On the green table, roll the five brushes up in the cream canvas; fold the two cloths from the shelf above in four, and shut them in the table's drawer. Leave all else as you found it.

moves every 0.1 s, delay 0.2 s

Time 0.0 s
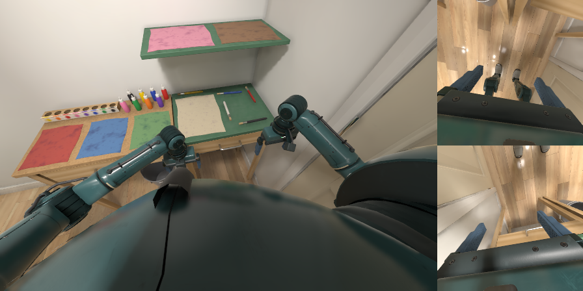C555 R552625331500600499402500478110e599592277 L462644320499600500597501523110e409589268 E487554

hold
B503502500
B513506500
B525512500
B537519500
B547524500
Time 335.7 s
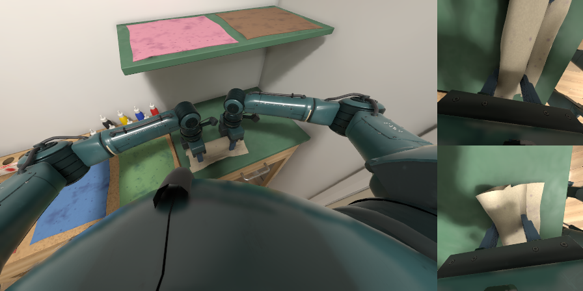C555 R509625340496600501540502408046e583562315 L478626327503600503539502408044e413569286 E487554

R499496501502500500500 L500496500502500501500
R500496500502500501500 L500497500
R500496500 L500497501502500500500
R500496501501500501500 L500496501502500501500
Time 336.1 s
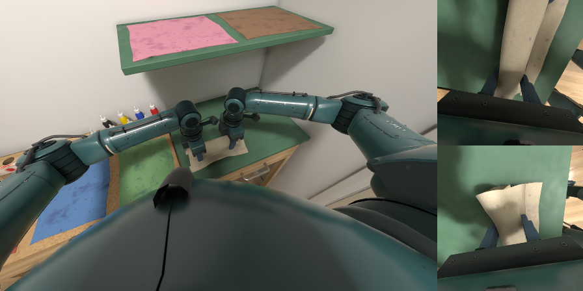C555 R509624340495600503539504408046e583561315 L478624327501600505539504408044e413569287 E487554

R499497501502500500500 L499496501
R499497501 L500497500501500501500
L500499500
R500499500
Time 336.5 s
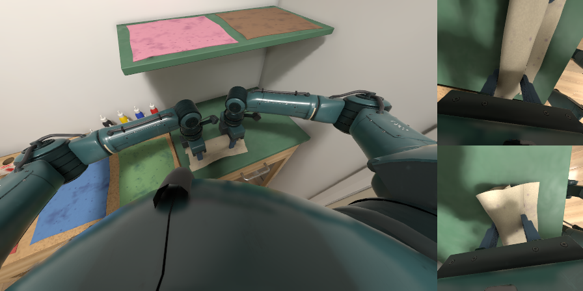C555 R509622341494600505539507408045e584560315 L478623328500600507539507408044e413568287 E487554

hold
hold
R500499500501501501500 L500499501501500500500
R499498501502501501500 L500497501502500500500
R499496502503500502500 L499495502504500501500
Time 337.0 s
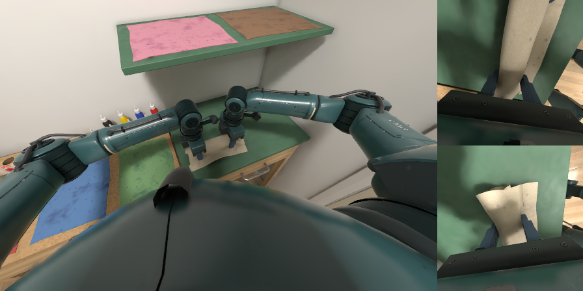C555 R509622341494600505539507408045e584560315 L478623328500600508539507408044e413568287 E487554

R498494503505500503500 L498494503505500502500
R498493504506500503500 L498493504506500503500
R498493504506500502497 L499493503506500503497
R499493504506500502500 L498493504506500502500
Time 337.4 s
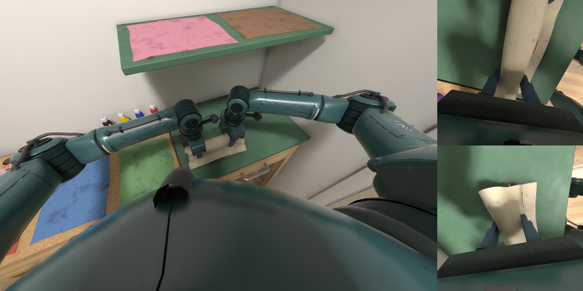C555 R509620342491599511538514409044e585560315 L478621329498599514539513409043e412567287 E487554

R499493504506500503497 L498493504506501502497
R498493505506500503500 L497492505506500503500
R498493505505500503497 L498493505506500503497
L499496503
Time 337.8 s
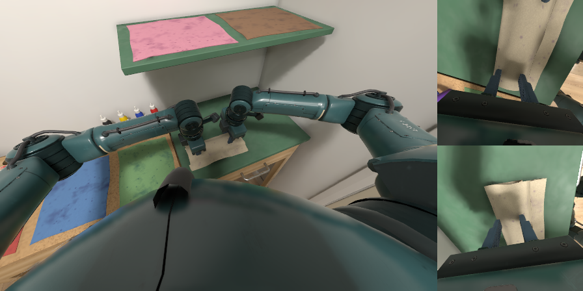C555 R508617344487597521538524411038e588559314 L477617331494597524538524411037e411565288 E487554

R500499501501500500497 L499499501501500500497
hold
R499500500500500500497 L500500500500500500497
R500500500
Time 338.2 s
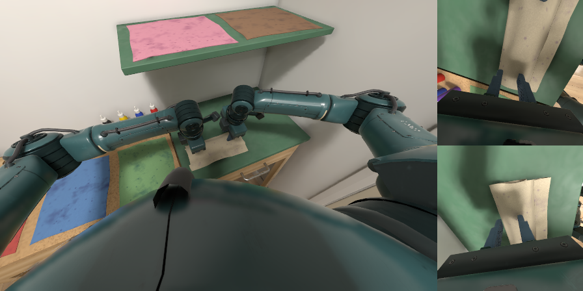C555 R508616345486596523538527411032e588559314 L476616332493596527538527411031e411564288 E487554

R500500500500500500497 L500500500500500500497
hold
R500500500500500500497 L500500500500500500497
L500500500
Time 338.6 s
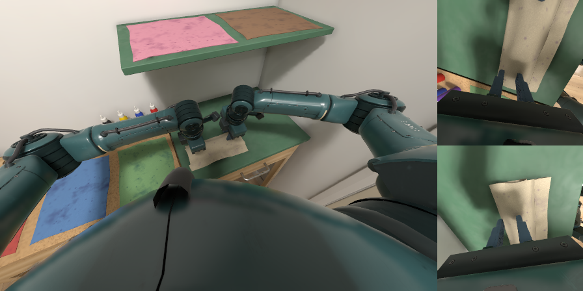C555 R507616345486596523538527411026e588559314 L476616332493596527538527411025e411564288 E487554

R501500500500500500497 L500500500500500500497
hold
R500500500500500500497 L500500500500500500497
hold
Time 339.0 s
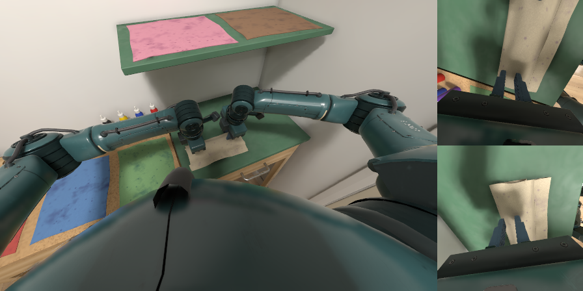C555 R508616345486596523537527411020e588559314 L476616332493596527537527411019e411564288 E487554

R500500500500500500497 L500500500500500500497
hold
R500500500500500500497 L500500500500500500497
hold
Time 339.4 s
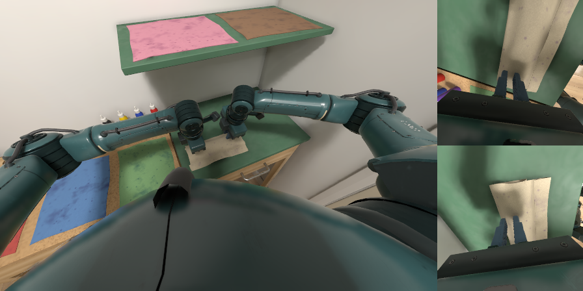C555 R508616345486596523537527411014e589559314 L476616332493596527537527411013e411564288 E487554

R500500500500500500497 L500500500500500500497
hold
R500500500500500500497 L500500500500500500497
hold
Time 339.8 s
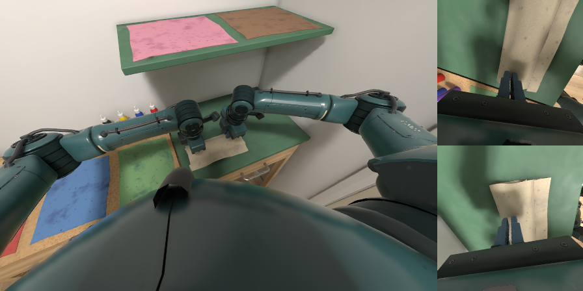C555 R508616345486596523537527411007e589559314 L476616332493596527537527411004e411564288 E487554

R500500500500500500509 L500500500500500500509
R500500500499500499500 L500500500499500500500
R499500500498500499526 L500500500497500499525
R499501501496500498500 L500500501496500498500
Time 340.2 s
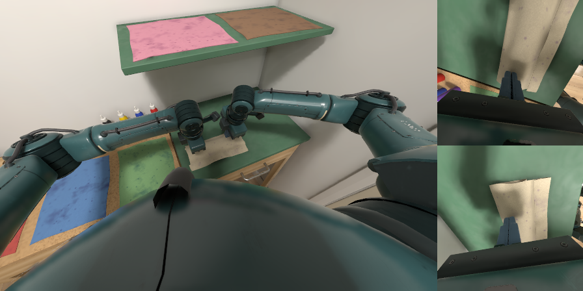C555 R508616345486596523538526411008e588559314 L476616332493596526538527411008e411564288 E487554

R500501502495500497530 L500501501495500498530
R499500501494500497500 L500501501494500498500
R499500501494500497533 L500501501493500498533
R499501502494500496500 L500501501493500498500
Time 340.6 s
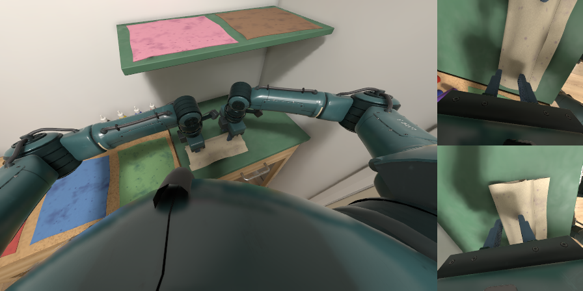C555 R507616345489598517538520410039e586559315 L476616332495598520538521410039e411564288 E487554

R499501502494500496531 L500501501493500498531
R500502501494500497500 L500502501493500498500
R500503500494500498517 L500504501494499498517
R500507501495500498500 L500508501495500498500
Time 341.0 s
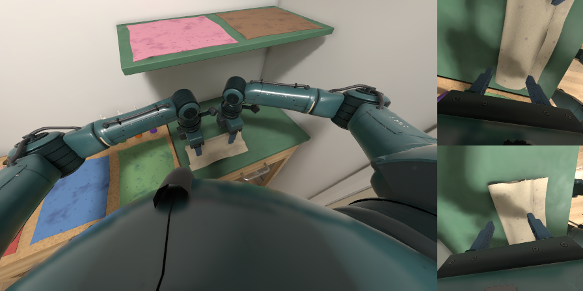C555 R507616346495600507539509408080e581558317 L476617332498600509539509408080e413564289 E487554

R499511501496500498500 L499511501496500498500
R500514500497500498500 L499512501497500499500
R500513500498500499500 L500512501498500499500
R500510500499500499500 L501510500498500499500
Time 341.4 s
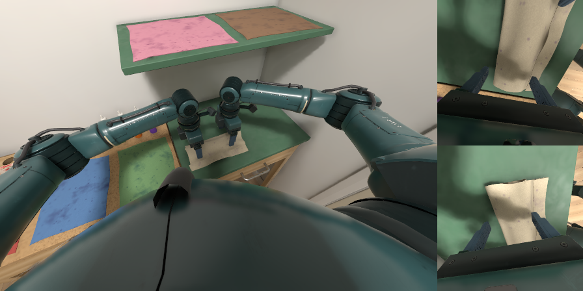C555 R507620346497600501539502408088e579559318 L476620333501600503539502408088e414566289 E487554

R500508501 L500508500
R500506501 L500506500
R500506500 L500505500
R500505500 L500505500
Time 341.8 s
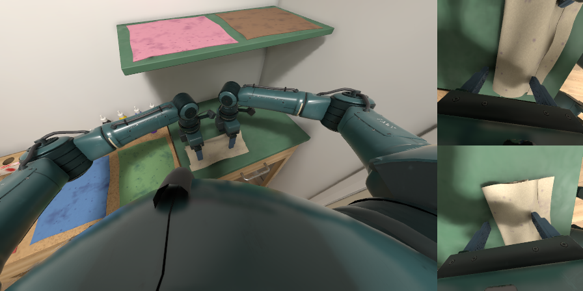C555 R507624346499600500539500408088e577561318 L476625333502600500539500408088e415568288 E487554

R500504500 L500504500
R500503500 L500503500
R500502500 L500502500
hold
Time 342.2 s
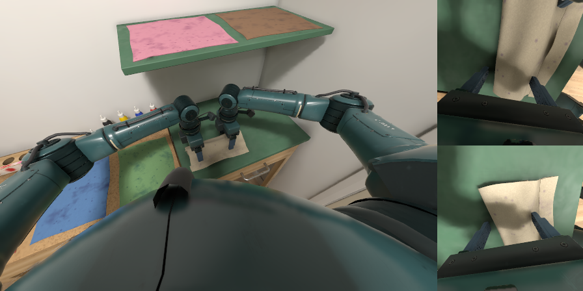C555 R507626346499600500539500408088e577562317 L476626333502600501539500408088e415568288 E487554

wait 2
R500501500
L500501500
R500501500
R500501500 L500502500
R500502500
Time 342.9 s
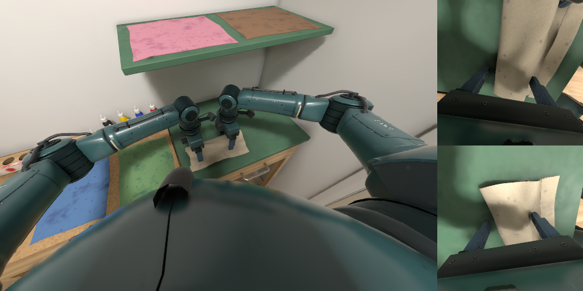C555 R507626346499600500539500408088e577562317 L476627333502600501539500408088e415569288 E487554

hold
R500502500 L500501501
hold
R500501500
R500501500500500500497 L500501500500500500497
hold
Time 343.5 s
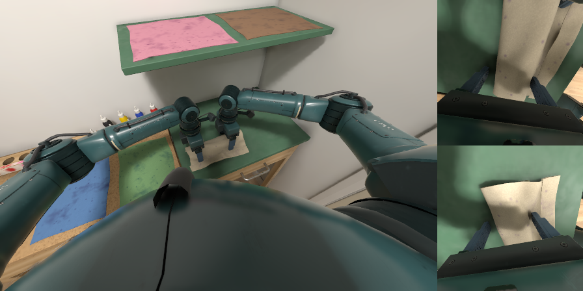C555 R507627346499600500539500408088e577562317 L476627333502600501539500408088e415569288 E487554

R500501501500500500497 L500501500500500500497
L499501500500500500497
R500501501500500501497
L500501500500500500497
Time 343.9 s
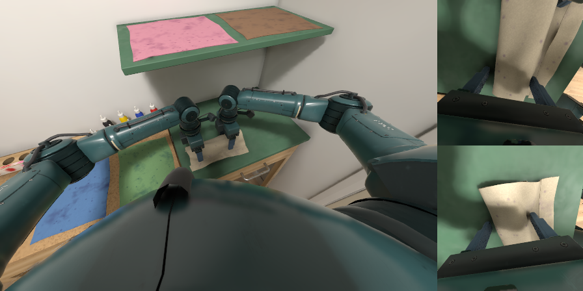C555 R507627346499600499539500408082e577562318 L476627333502600500539500408084e415569288 E487554

R500501500501500500497
L500500501501500500497
L500501501
hold
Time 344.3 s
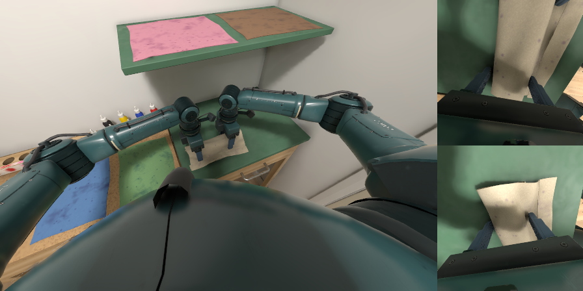C555 R507627346499600499539500408076e577562317 L476627333502600500539499408076e415569288 E487554

R500501501500500500497 L500501500500500500497
hold
R499501501500500500497 L500501500500500500497
hold
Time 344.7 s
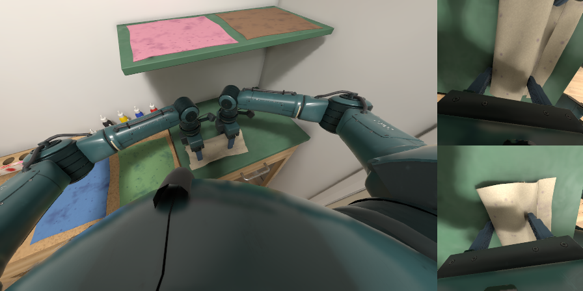C555 R507627346499600499539500408073e577562317 L476627333502600501539500408073e415569288 E487554

R500501500500500501497 L500501501500500501497
hold
R500501500501500500497 L500501501500500500497
hold
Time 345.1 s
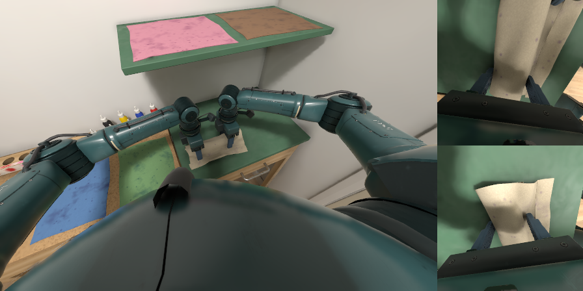C555 R507627346498600499539499408067e577562317 L476627333501600500539500408067e416569288 E487554

R500501500500499500497 L499501500501500500497
hold
R500501501500500500497 L500501500500500500497
hold
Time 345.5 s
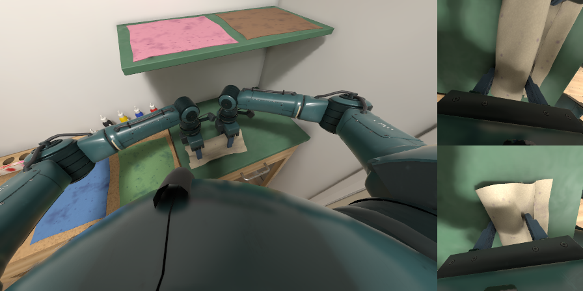C555 R507627346499600499540500408061e577562317 L476627333502600501539500408061e415569288 E487554

R500501501501500500497 L500502500500500500497
L500501500
R500501500500500500497 L500501501500500500497
hold
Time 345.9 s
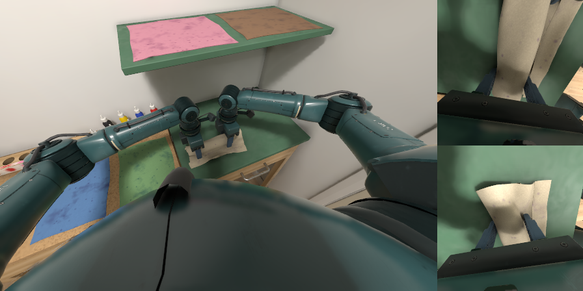C555 R507627346499600499539500408056e577562317 L476627333502600500539499408056e415569288 E487554

R500502501500500500497 L500501501501500500497
L500501500
R500501500501500500497 L500501500500500500497
hold
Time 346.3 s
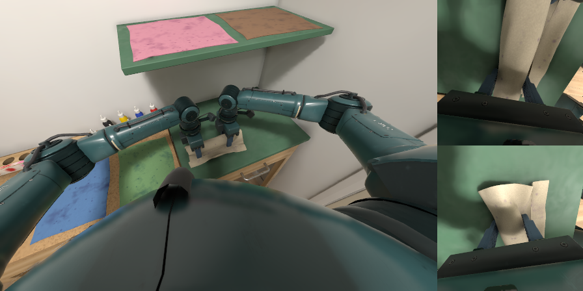C555 R507627346499600499539499408050e576562318 L476627333502600501539500408050e415569288 E487554

R500501500500500501497 L500501500500500500497
hold
R500502500500500500497 L500501500500500500497
hold
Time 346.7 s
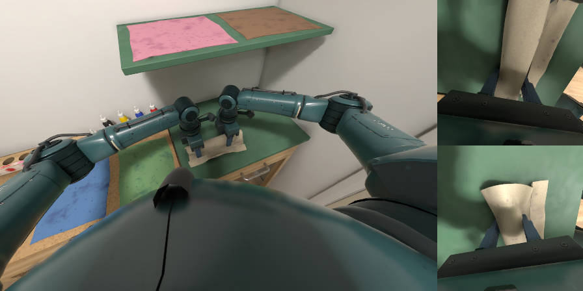C555 R507627346498600499539500408045e577562317 L476627333502600500539500408044e415569288 E487554

R500501501500500500497 L500501501500500500497
hold
R500501501500500500497 L500501501500500501497
hold
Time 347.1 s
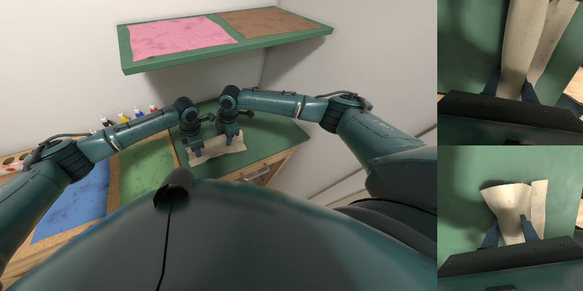C555 R507626346498600499539500408041e577562317 L476627333502600500539499408039e415569288 E487554

R500501500500500500497 L500501500501500500497
R500501500
hold
hold
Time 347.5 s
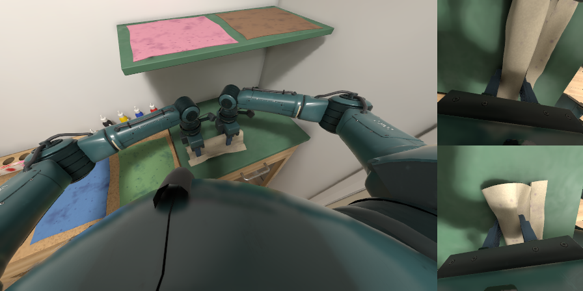C555 R507626346498600499539500408038e577562317 L476627333502600501539500408036e415569288 E487554

R500501500500500500497 L500500500499500500497
R500499500 L500499500
R500497501 L500497500
R500494501 L500493500
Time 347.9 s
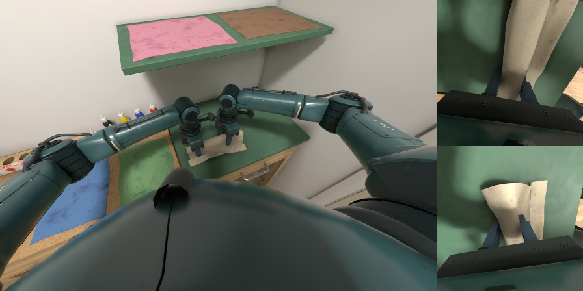C555 R507626346498600499540500408038e577562317 L476627333502600501540500408036e415569288 E487554

R500491501501500500497 L499491501501500500497
R499490501501500500497 L499490502501500500497
R499488502 L499488502
R499487503500500500497 L499487502500500500497
